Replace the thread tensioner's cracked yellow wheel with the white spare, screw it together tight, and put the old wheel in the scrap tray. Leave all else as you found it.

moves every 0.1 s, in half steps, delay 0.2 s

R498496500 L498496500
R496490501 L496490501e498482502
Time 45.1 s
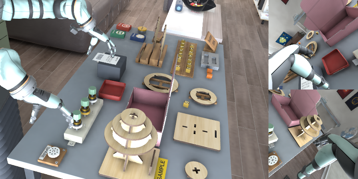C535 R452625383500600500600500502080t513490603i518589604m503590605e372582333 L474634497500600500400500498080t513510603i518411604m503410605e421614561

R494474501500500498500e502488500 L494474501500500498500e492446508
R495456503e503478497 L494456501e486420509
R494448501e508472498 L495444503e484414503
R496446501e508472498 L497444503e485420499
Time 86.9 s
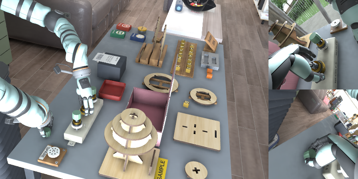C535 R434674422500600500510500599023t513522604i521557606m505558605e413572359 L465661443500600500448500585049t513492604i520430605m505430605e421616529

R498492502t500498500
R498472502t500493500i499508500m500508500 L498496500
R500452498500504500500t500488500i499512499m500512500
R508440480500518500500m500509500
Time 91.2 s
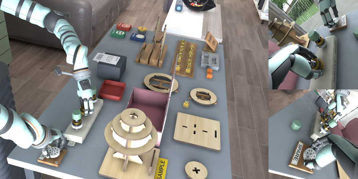C535 R447671398500600500552500585032t513517604i520561605m505562605e401570348 L466662443500600500448500585031t513482605i520438606m505439605e421617529

R498482502 L496464501
R497468503 L496462501
R496454501t501512498 L497456503
R498442502i499493499 L491450506
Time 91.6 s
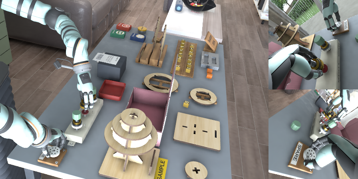C535 R447669398500600500552500585031t513517604i520561605m505562605e401569348 L466655443500600500448500585031t512482605i520439606m505439605e422613530

R499426506m500494498 L471454517
R503416512e480440513 L447466530
R512418534t501514497i499492498e493448522 L431482542
R519430559m500494498e515456540 L424500545
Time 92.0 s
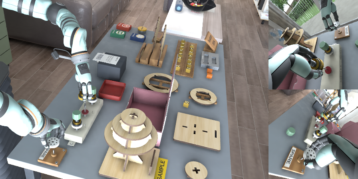C535 R447657398500600500552500585031t513517604i520561606m505562605e398558349 L463646444500600500448500585031t512482605i520439606m505439605e424608533

R530458579e541472555 L431526542t502485496i499508498m500507498
R536482590 L444550535
R537496594 L462570523
R537498594 L476582511
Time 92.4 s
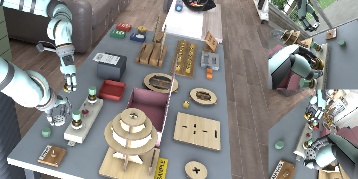C535 R451643409500600500552500585031t513517604i520560605m505561605e400548357 L448646453501600500448500585031t513482605i520439606m505439605e420610545

R535498593 L487576505
R534502589 L492568502
R527512576 L496554501
R522524561 L498542500
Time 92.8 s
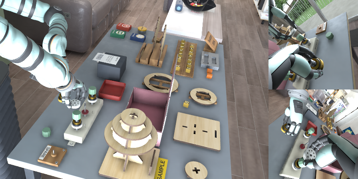C535 R460643430499600500552501585031t513517604i520560605m505561605e412547374 L443663456500600500448500585030t513482604i520438605m505439605e415620548

R512532536 L498530500
R503532512 L498520498
R498518500 L498508498
R498504498
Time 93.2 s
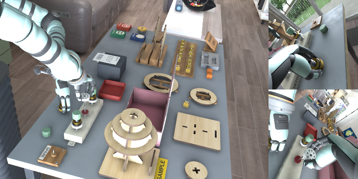C535 R465648443499600500552501585031t513517604i520560605m505561605e419552386 L443674457500600500448500585030t513482604i520438605m505439605e411626548

hold
hold
hold
hold
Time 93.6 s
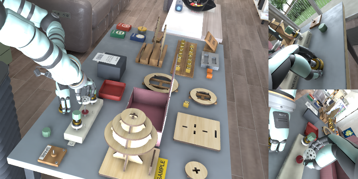C535 R465651443500600500552500585031t513517604i520560605m505561605e420554386 L443675456500600500448500585030t513483604i520439605m505439605e411627547

R500498498
hold
R498498498
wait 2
R498500500t501515496 L498498500500498500500t502488498i499506499m500505499
R497504503t501516496m500494498 L498496500500496500500t501496500i500502500m500502500
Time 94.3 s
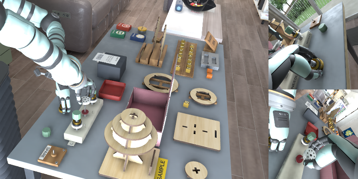C535 R465651443500600500552500585031t513517604i520560605m505561605e420554386 L443675456500600500448500585030t513483604i520439605m505439605e411627547

L498496500500494500500t500501500i500499500m500499500
Rm500493498 Lt500501500i500499500
R498502500 Lt500501500i500498500m500498500
R498506500 L498494500t500499500i499500500m500500499
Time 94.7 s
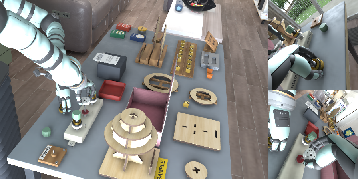C535 R465652443500600500552500585031t513518604i520561605m505562605e421555386 L443675456500600500445500584033t513484605i521438605m505438605e411627547

L498492498500504500500t500502500i500498500m500497500
L498490498500506500500i500498500
L498492500500504500500
L498496500
